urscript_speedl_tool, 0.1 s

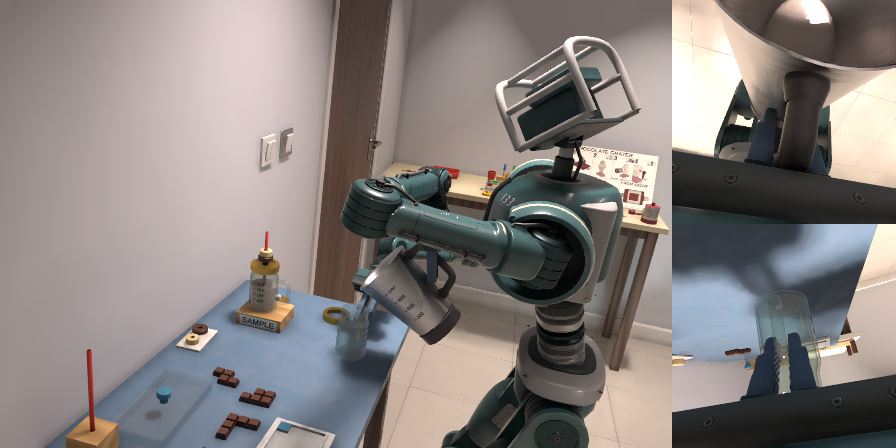R 127 672 1268, -35 64 -69, 90 1 -44, 11. L 262 504 1180, 14 99 -5, 27 1 96, 17. Base. Camera 745, 3 33 94, 100 -10 0

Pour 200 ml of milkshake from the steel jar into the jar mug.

speedl(in_tool([0.000, 0.000, 0.000, 0.00, 0.00, 0.00]), a=5) # right
rq_move(255) # right
speedl(in_tool([0.037, 0.000, -0.026, 0.02, -0.47, 0.01]), a=5) # left
rq_move(255) # left
set_base([0.000, 0.000, 0.00])
